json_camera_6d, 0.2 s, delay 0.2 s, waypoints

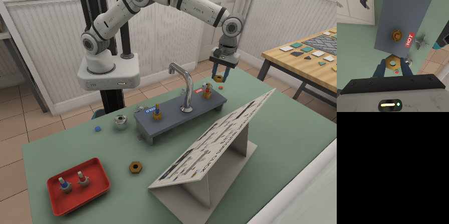R 225 -154 836, -5 73 68, -84 -40 37, 40. Camera 1414, 5 -73 -68
{"arm": {"position": [0.225, -0.154, 0.836], "rotation": [-0.544, 0.549, -0.635, -0.837, -0.403, 0.370], "gripper": 0.040}}

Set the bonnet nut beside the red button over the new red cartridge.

{"arm": {"position": [0.208, -0.160, 0.816], "rotation": [-0.216, 0.653, -0.726, -0.975, -0.186, 0.123], "gripper": 0.036}}
